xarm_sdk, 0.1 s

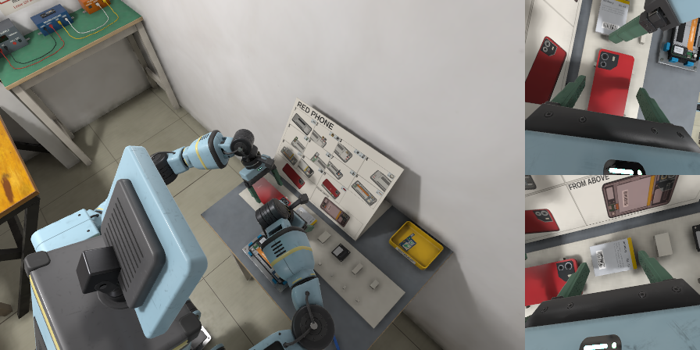R 642 -44 36, 51 -1 -86, 1 -100 2, 88. L 632 103 55, -1 -49 -87, -100 1 0, 92. Base. Camera 320 -391 1025, 29 48 -83, 75 -65 -11
right.set_servo_cartesian([641.7, -44.2, 35.8, 178.8, -30.6, 0.9])
right.set_gripper_position(682)
left.set_servo_cartesian([632.2, 102.8, 55.5, 179.8, -29.7, -90.2])
left.set_gripper_position(709)
base.move(0.0, 0.0, 0.0)

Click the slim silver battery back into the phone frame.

right.set_servo_cartesian([641.7, -44.2, 31.8, 178.9, -30.7, 1.0])
left.set_servo_cartesian([632.1, 102.8, 55.5, 179.8, -29.7, -90.2])
base.move(0.0, -0.1, 0.0)
